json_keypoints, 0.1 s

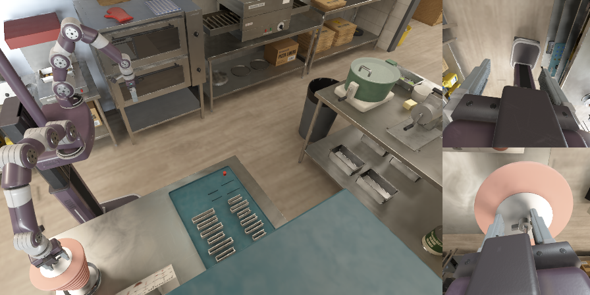R -34 -660 317, -1 1 -100, -94 -35 1, 51. L 397 187 422, 0 0 -100, 0 -100 0, 94. Base. Camera 455 -1217 1398, 22 63 -75, 94 -34 0
{"right": {"points": [-33.4, -660.6, 437.2, -1.2, -647.0, 317.1, -67.8, -672.2, 317.4]}, "left": {"points": [397.2, 186.4, 542.0, 397.0, 129.5, 421.9, 397.0, 243.5, 422.0]}, "base": [0.0, 0.0, 0.000]}

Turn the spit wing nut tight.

{"right": {"points": [-49.2, -625.8, 437.0, -17.5, -610.6, 316.8, -83.2, -638.8, 317.2]}, "left": {"points": [396.9, 185.8, 542.2, 396.7, 128.8, 422.2, 396.7, 242.8, 422.2]}, "base": [-0.1, 0.1, 0.000]}
